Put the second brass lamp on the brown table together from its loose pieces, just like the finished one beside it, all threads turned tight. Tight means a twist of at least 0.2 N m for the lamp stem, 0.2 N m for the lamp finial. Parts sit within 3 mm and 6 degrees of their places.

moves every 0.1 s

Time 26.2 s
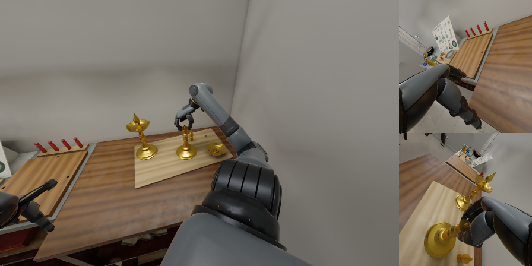C537 R480604398502600501400502497026t517526623i525569624m506568624r486542556e549592336 L375614292500600500590500457096t517513622i529394623m506393625r482393621e395551193 E435538

R500498499500515500500
R500499499500532500500
R500499498501543500500
R500499499501550500500
R499500499500553500500e501514487
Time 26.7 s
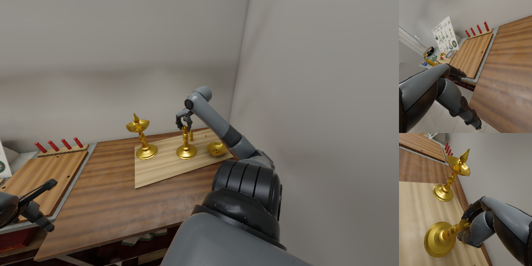C537 R480604398503600499421503562026t517526623i526569624m506568624r486542556e553597330 L375614292500600500590500457096t517513622i529394623m506393625r482393621e395551193 E435538

R499500499500554500500
R499498499501554500500
R499497500501552500500
R499496500501547500500
R500495500501539500500
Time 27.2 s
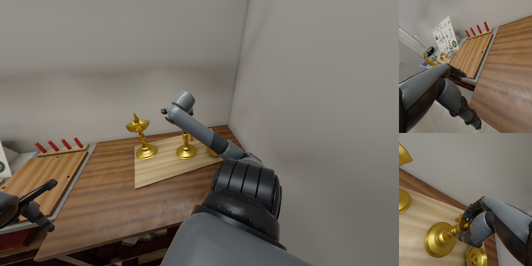C537 R479604398499600497503503600026t517525623i525569624m506568624r486542556e546601331 L375614292500600500590500457096t517513622i529394623m506393625r482393621e395551193 E435538

R500495500501522499500
hold
R500495499501501500500
hold
hold
R500497499500500500500
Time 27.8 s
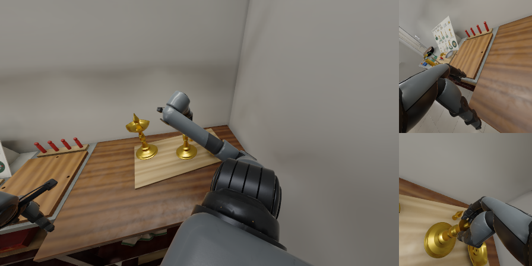C537 R479604398499600498516502599027t517525623i525569624m506568624r486542556e542601332 L375614292500600500590500457096t517513622i529394623m506393625r482393621e395551193 E435538

hold
hold
hold
R500497499
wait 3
Rt504533487i499484495m500485494
R500498499500499500500t501516496i499492498m500493498
R500497499500498499500t500499500i500500501m500499500
R500497499501497499500i500501500m500501500
R500497499501495500500t500499500i500501500m500501500
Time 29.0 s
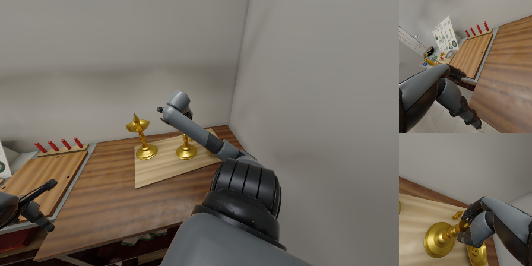C537 R479604398500600498513502599031t517523623i526570625m506570625r486542556e542601332 L375614292500600500590500457096t517513622i529394623m506393625r482393621e395551193 E435538

R500498499500490500500t500499499i500502499m500502499
R500500499500485500500t500498500i500503500m500503500
R500501499501476500500t500493500i501507500m500506500r500499504
R500502499500466501500t500495500i500505500r500497506
R501501500500457501500t500497500i500502500m500502500r500498508
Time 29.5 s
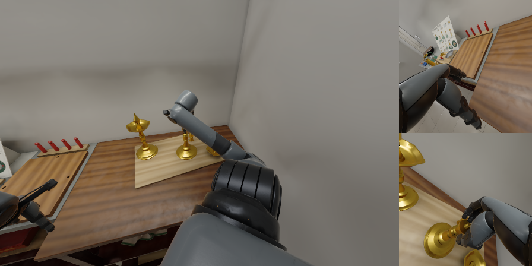C537 R479603398501600499475502597042t517518623i526577624m506576624r487541559e549601329 L375614292500600500590500457096t517513622i529394623m506393625r482393621e395551193 E435538

R501500500500451501500i500499500
R502500500500449501500r500500504
R501501500500448501500
R501501500500448501500r500500502
R501500500500448502500t500502500i500498500m500497500
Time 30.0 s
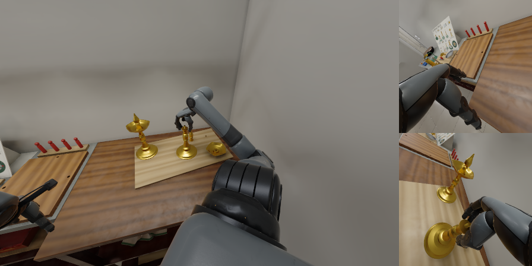C537 R480604398501600500407501536042t517517623i526576624m506576624r487540566e553596331 L375614292500600500590500457096t517513622i529394623m506393625r482393621e394551193 E435538

R500499500499448501500t500508500i500496500m500495500
R500499500499448501500t500504500i500496500
R500499501499454501500t500504500i500496500m500495500e483472525
R500499501499462500500t500499500i500496500m500495500e489466522
R501499500500478500500t500498500i500496500
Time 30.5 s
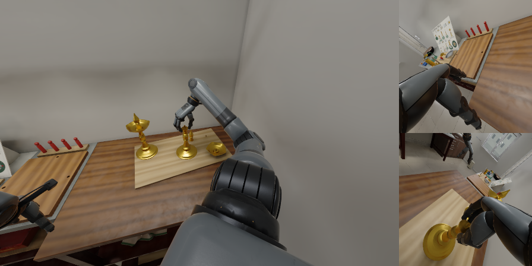C537 R480604398500600500412500452032t517522623i526570624m506569625r487540567e546582343 L375614292500600500590500457096t517513622i529394623m506393625r482393621e395551193 E435538

Rt500505499i500498500m500498499
Rt501520496i499492498m500492497r500500498
Rt503532490i499485496m500486494r500500497
R501499499500503500500t504535487i499483494m500483492
R500499499500516499500i499482494m500481492r500500497e512503493
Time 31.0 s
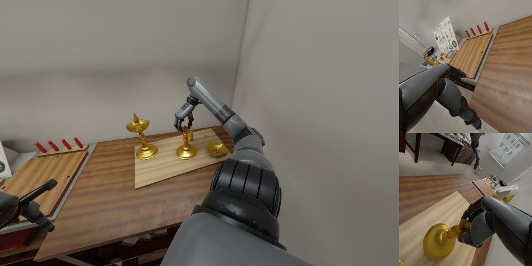C537 R480604398499600500415500448027t516525623i526569624m506568624r487540564e546581343 L375614292500600500590500457096t517513622i529394623m506393625r482393621e395551193 E435538

R500499499500531499500t504529490i499484495m500483493r500500497
R500499499500544500500t503522494i499488497m500487496r500500497
R500499499500554500500t503520494i499489497m500488496r500500497
R500499499501558500500r500500497
R500500499501559501500t503520495i499489498m500488496
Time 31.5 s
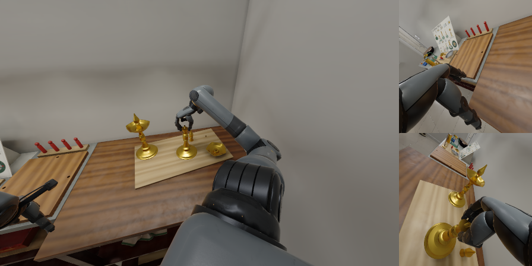C537 R480604398501600500404501528027t516525623i526569624m506568624r487540560e559588332 L375614292500600500590500457096t517513622i529394623m506393625r482393621e394551193 E435538

R500500499501558501500t503518496i499490498m500489497r500501498e508513485
R499500500501558500500t503517496
R499500500501558500500t502516496i499491498m500490497r500501499
R499500500501556500500t501512497i499493498m500493497
R500499500501550500500t500504499i500498499m500498499
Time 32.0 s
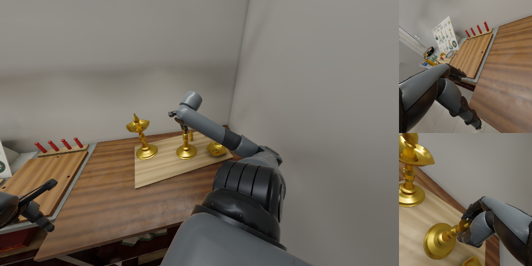C537 R479604398499600500478500598028t517524623i526569625m506568625r487541557e557592331 L375614292500600500590500457096t517513622i529394623m506393625r482393621e394551193 E435538

R500499500501538499500t500499500i500501500m500501500
R500499500500507499500i500501500m500501500
R500499500500477499500t500499500i500502500m500502500
R502500499500457500500t500499500i500503500m500502500r500499501e524497485
R502500499500446500500t500495500i501506500m500506500r500499502
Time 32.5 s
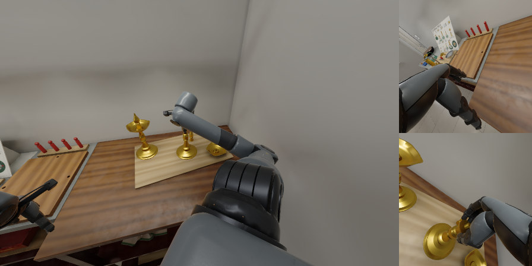C537 R479604398500600500475500597033t517522623i526572624m506571625r487541558e557592331 L375614292500600500590500457096t517513622i529394623m506393625r482393621e395551193 E435538

R501500499500442500500r500499505
R501500500499441501500r500499506
R500500501499441501500t500499500r500500506
R500499501500441501500t500504500i500498500m500496499r500500505
R501499500500442501500t500506500i499492500m500494499
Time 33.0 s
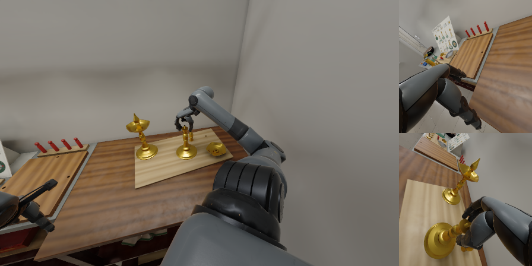C537 R480605398501600500403501523041t517518623i526576624m506575625r487540566e559586333 L375614292500600500590500457096t517513622i529394623m506393625r482393621e395551193 E435538

R501499500499443501500i500496500
R500498500499449501500t500504500i500495500m500496500
R500498501499461501500t500504500i500496500m500501500
R500498500500478500500t500499500i500500501m500501500
Rt501513497i500495499m500494498r500501498
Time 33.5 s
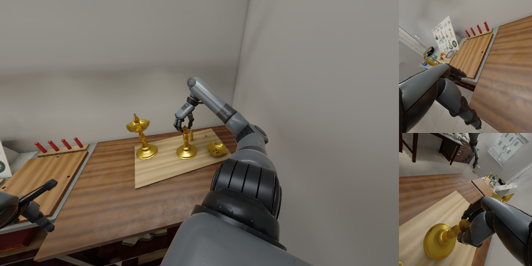C537 R480604398500600500415500447031t517523624i526570625m506571624r487540567e547578344 L375614292500600500590500457096t517513622i529394623m506393625r482393621e395551193 E435538

R501499499t502525492i499488496m500487496r500500497
Rt502521494i499490497m500490497r500500497
R500499500500503500500t502520494i499490497m500490497r500500497
R500498499500515500500r500500497
R500498499500531500500r500500497
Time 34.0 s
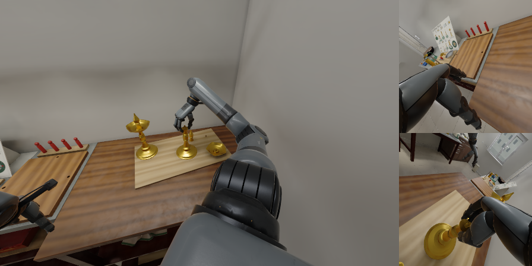C537 R480605398500600500411500455027t516526623i526569624m506569624r487540562e549579343 L375614292500600500590500457096t517513622i529394623m506393625r482393621e395551193 E435538

R499499499500545500500r500500497
R499499499500554500500t503522493i499489497m500489496r500500497
R499499499501557500500t503524492i499488497m500488496e524517474
R499499500501558500500r500501498
R499499500500558501500
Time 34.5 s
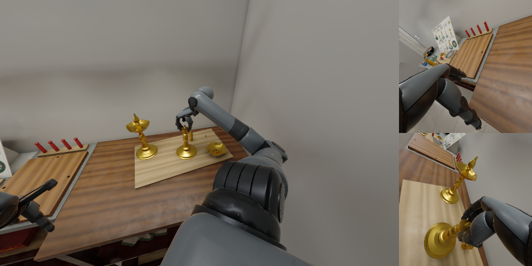C537 R480605398501600500413501548026t516526623i526569624m506569624r487541558e562587330 L375614292500600500590500457096t517513622i529394623m506393625r482393621e395551193 E435538

R499499501500557501500t503523493m500489496
R499499501501558500500t503522493i499489497m500490496r500501499
R500499501501557499500t502516496i499492498m500492497
R500499501501550499500t501506499i500497499m500497499
R500498501501537499500t500499500i500501500m500501500r500499501
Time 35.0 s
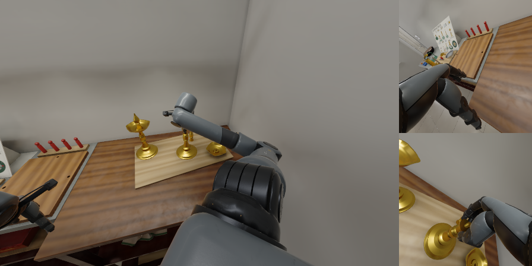C537 R479605398499600500496500600027t516525623i526569624m506569624r487542557e557589333 L375614292500600500590500457096t517513622i529394623m506393625r482393621e395551193 E435538

R501499501500507500500
R501499500499477500500t500499500i500502500m500502500
R502500499499457499500t501500500i500503500m500502500
R502500500500446499500t500495500i501506500m500506500r500500501
R502501500500442500500t500494500r500499505
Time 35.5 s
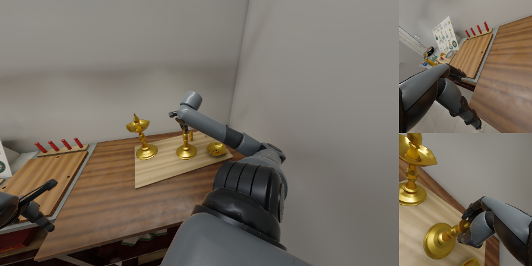C537 R479604398500600500455500590035t517522623i526573624m506573624r487541558e561589330 L375614292500600500590500457096t517513622i529394623m506393625r482393621e394551193 E435538

R501501500499441500500t500495500i500502500m500503500r500499506
R501501500499441501500t500498500r500500506
R501500501499442501500t500504500i500498500m500498500r500500504
R501500500499442501500t500506500i500496500m500495500r500500503
R500498500499443501500i500496500
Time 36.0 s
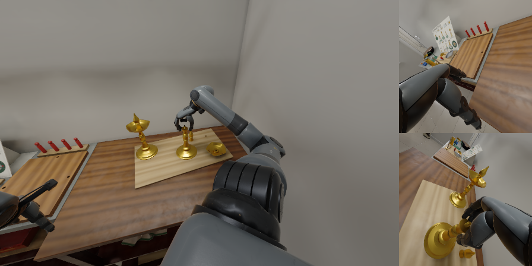C537 R480605398501600501400501503037t517520623i526574624m506574624r487540566e558583336 L375614292500600500590500457096t517513622i529394623m506393625r482393621e394551193 E435538

R500498500499450501500t500504500i500496500m500495500
R500498500499460500500t500503500i500496500m500495500
R500499500499476500500t500500501i500496500
Rt500506499i500498500m500498499r500500499
Rt502521494i499492498m500493497r500500497
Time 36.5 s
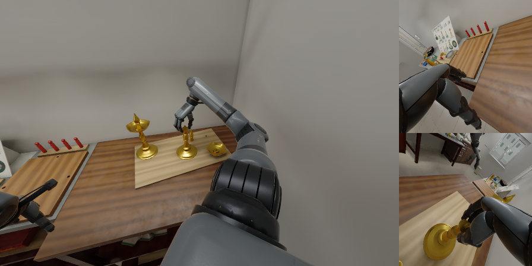C537 R480604399500600500416500446030t517523624i526570625m506569625r487540567e548576344 L375614292500600500590500457096t517513622i529394623m506393625r482393621e395551193 E435538

Rt503533488i499486496m500487495
R501498499500503500500t503529490r500500497
R500498498500515500500i499485496m500485495r500500497
R499498498501531500500t504526491i499486496m500486495r500500497
R500498498501545500500t504524492i499488497m500488496r500500497
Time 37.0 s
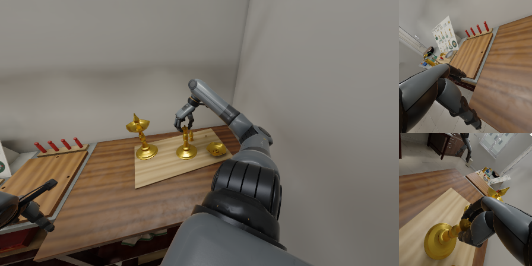C537 R480605398500600500405500468025t516526623i525568624m506568624r487540562e553579341 L375614292500600500590500457096t517513622i529394623m506393625r482393621e395551193 E435538

R500498499500554500500t504522494i499490498m500490497r500500497
R500498499500557500500t503519495i499491498m500491497
R499499499501557500500t503517495r500501498
R499499499501557500500t502515496i499492498m500492497r500501498
R499499500501558500500t502514496e500506496
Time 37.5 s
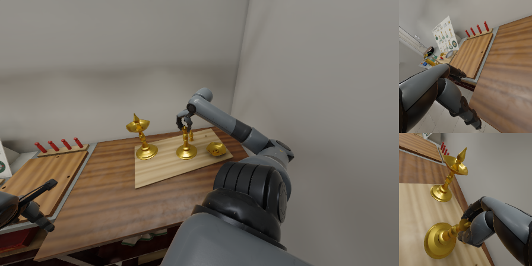C537 R480605398500600499425500566026t517526623i526569625m506568624r487541558e565585329 L375614292500600500590500457096t517513622i529394623m506393625r482393621e395551193 E435538

R499499500501558500500t502513497m500493498r500501499
R499498501501557499500t501510498i500495499m500495499
R499498501501549499500t500504500i500498500m500498500
R500498501501537499500t500501500i500501500m500501500r500499501
R500498500500507499500t501500500i500502500m500501500
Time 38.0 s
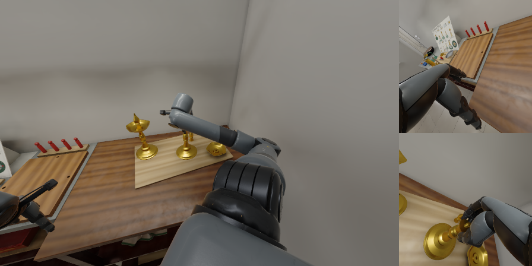C537 R479605398499600500508500600029t516524624i526569625m506569625r487542557e556586335 L375614292500600500590500457096t517513622i529394623m506393625r482393621e395551193 E435538

R501499500500477499500t501500500i500502500m500502500e514498492
R501500499500457500500t501499499i500503500m500502499
R502500499499447500500t500495499i501506500m500506499r500500501
R502500500499442500500t500494500i500505500m500506500r500500505
R501501501500441500500i500502500m500504500r500499506
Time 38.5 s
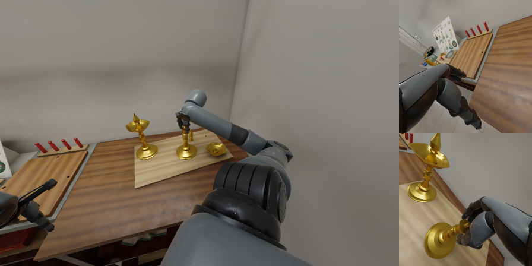C537 R479604398500600499437501578040t517519623i526576625m506575624r487541560e564585330 L375614292500600500590500457096t517513622i529394623m506393625r482393621e394551193 E435538

R501501501500441501500t500498500m500501500r500499506
R501500501499441501500t500504500i500497500m500497500r500500505
R500499500499442501500t500506500i500495500m500495500
R500499500500443501500i500495500
R500499500500450500500t500504500i500495500m500495500
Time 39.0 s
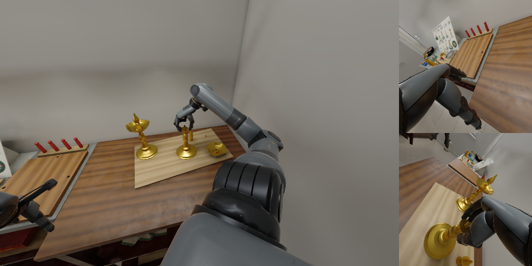C537 R480605398500600501402500481033t517522624i526572625m506572624r487540567e556579339 L375614292500600500590500457096t517513622i529394623m506393625r482393621e394551193 E435538

R500498500499460500500t500504500i500495500m500495500
R501498500499477500500t500504500i500501500
Rt501512497i500494498m500495498r500500498
R501499499500499500500t502525492i499487496m500490495r500500497
Rt502530489i499483495m500487494
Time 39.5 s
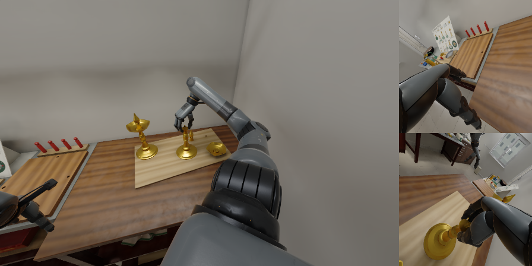C537 R480605399500600500415500447027t517526623i526569624m506569624r487540565e549575344 L375614292500600500590500457096t517513622i529394623m506393625r482393621e395551193 E435538

R500498499500502500500t502526491i499485496r500500497
R500498499500515500500t503526491i499484496m500486495r500500497
R500498499500531500500t503525491i499485496r500500497
R500498499501545500500t503523492i499486496m500488496r500500497
R500499500501554500500t502521494i499488497m500489497r500500497
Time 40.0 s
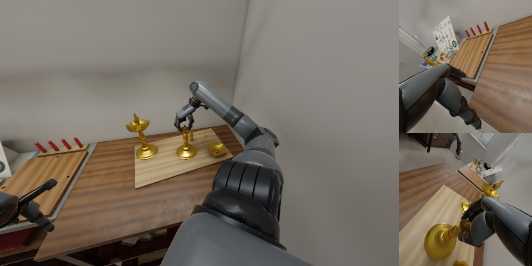C537 R480605398500600500401500486026t517526623i525568624m506569624r487540561e557579338 L375614292500600500590500457096t517513622i529394623m506393625r482393621e395551193 E435538

R500499500500557500500t502519494i499489497m500491497
R500499500500558500500t502518495r500501498
R499499500500558500500t502516496i499490498m500492497r500501498
R499499501501558500500t502515496i499491498
R500499501501559500500m500493498r500501499
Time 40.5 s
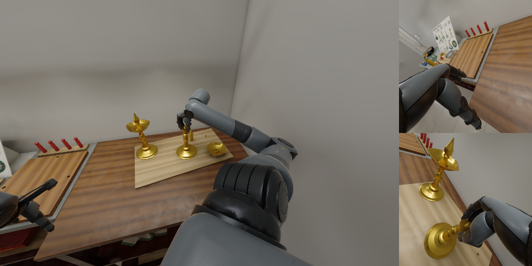C537 R479605398500600499440501580027t517525623i525568624m506568624r487541557e566582330 L375614292500600500590500457096t517513622i529394623m506393625r482393621e395551193 E435538

R500499501501557500500t501512498i500494499m500495499
R500498501501550500500t500504500i500498500m500498500
R501498501501537500500t500499500i500501500m500501500r500499501
R501499501500507500500i500501500
R501499500500477500500t500499499i500502499m500502499
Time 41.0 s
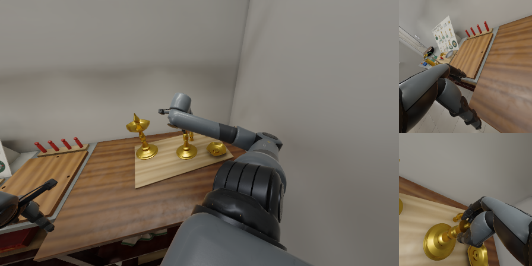C537 R480604399499600500506500600031t516522624i526570625m506570624r487541558e559581336 L375614292500600500590500457096t517513622i529394623m506393625r482393621e395551193 E435538

R502500499500456500500t500499500i500503500m500503500
R502500499499446500500t500495500i501506500m500506500r500500501
R501500499499442500500r500499505
R500500500500441501500r500499506
R500500501500441502500t500499500r500499506
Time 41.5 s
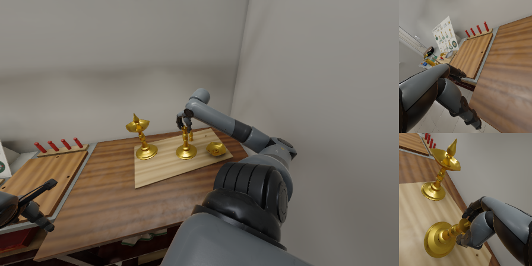C537 R480605398501600500422501562042t517518624i526576625m506576624r487540562e566582330 L375614292500600500590500457096t517513622i529394623m506393625r482393621e394551193 E435538

R500499501499442501500t500505500i500497500m500498500r500500505
R500499500499441501500t500506500i500495500m500496500
R500498500499442502500m500496500
R500498500499449502500t500504500i500495500m500496500
R500498500500460501500t500504500i500495500m500495500
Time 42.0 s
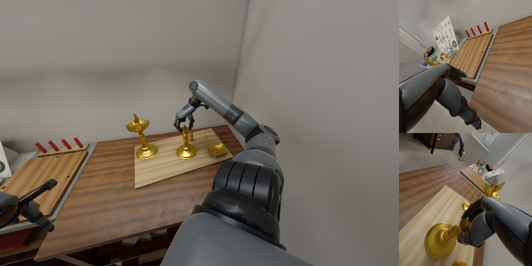C537 R480605398501600500407501464032t517523624i526571625m506572624r487540567e554575342 L375614292500600500590500457096t517513622i529394623m506393625r482393621e395551193 E435538

R500498500500478501500i500501500
Rt501512497i500494498m500495498r500500499
R501498499500499500500t502525492i499488497m500490496r500500497
Ri499487497
R500498499500502500500t502523492i499487497m500489496r500500497
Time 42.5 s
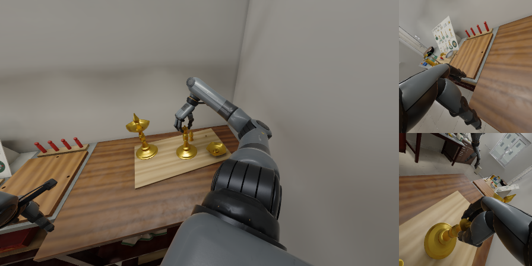C537 R480605399500600500416500447026t517527623i526570624m506570624r487540565e549573344 L375614292500600500590500457096t517513622i529394623m506393625r482393621e395551193 E435538

R499497498500515500500t502520493i499488497m500490496r500500497
R499497498500531500500t502516495i499491498m500492497r500500497
R499498499500545500500t502516496i499492498m500493498r500500497
R500498499501554500500t502518495i499491498m500492498r500500497
R500498499501556500500t502520494i499490498m500492497
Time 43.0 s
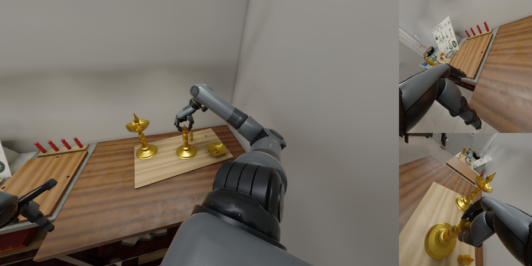C537 R480605398501600500400501506026t517526623i526569624m506569624r487540560e561578336 L375614292500600500590500457096t517513622i529394623m506393625r482393621e394551193 E435538

R499498500501556500500t502522493i499489497m500490496r500501498
R499498500500555500500t502521494m500491497r500501498
R499498500500556500500t502520494i499490497
R499498501501557500500i499491498r500501499
R499498501501557500500t502517495i499492498m500493498
